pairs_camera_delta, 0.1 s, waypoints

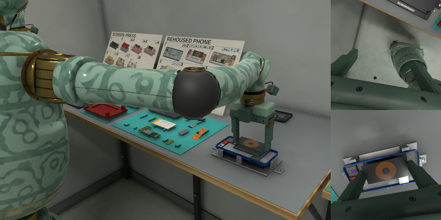R 243 89 820, 10 93 36, 72 19 -67, 86. L -580 -188 1217, 7 92 38, 82 17 -55, 110. Base. Camera 463, -7 -92 -38

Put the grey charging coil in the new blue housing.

R: position x=+0 y=+1 z=+0 grip=-2 | L: position x=+0 y=+0 z=+1 | base forward=+0 left=+0 turn_left=+0.0
